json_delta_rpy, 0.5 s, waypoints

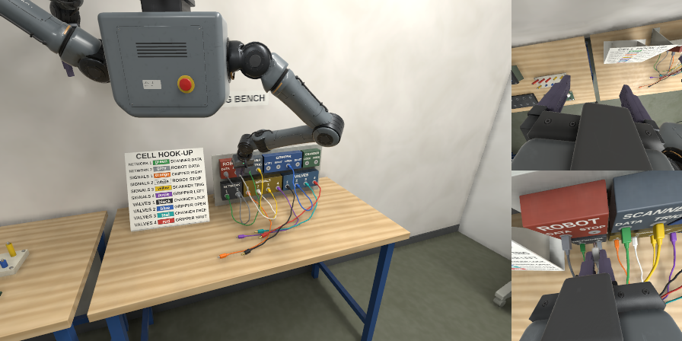R 341 -161 218, 48 21 -85, 39 -92 -1, 13. L 243 438 685, 10 -1 -99, 2 -100 2, 94. Base. Camera -850 -263 714, 93 2 -38, 2 -100 0

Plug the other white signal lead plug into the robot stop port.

{"right": {"position": {"x": 10.1, "y": 5.0, "z": -6.1}, "rotation": {"roll": 0.0, "pitch": 0.1, "yaw": -2.8}, "grip": 0.00}, "left": {"position": {"x": 0.0, "y": -0.2, "z": -0.1}, "rotation": {"roll": -0.1, "pitch": 0.0, "yaw": 0.0}}}
